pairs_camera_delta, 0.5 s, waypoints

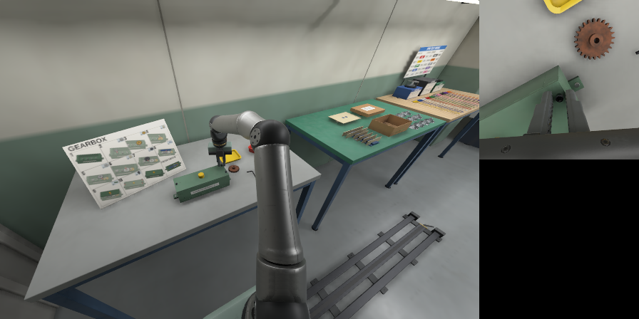R -93 22 868, 0 79 62, 100 -3 3, 16. Base. Camera 650, 0 -78 -62

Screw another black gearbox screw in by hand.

position x=+1 y=+1 z=+0 rotation rx=+0.0 ry=-1.5 rz=-0.7 grip=-16
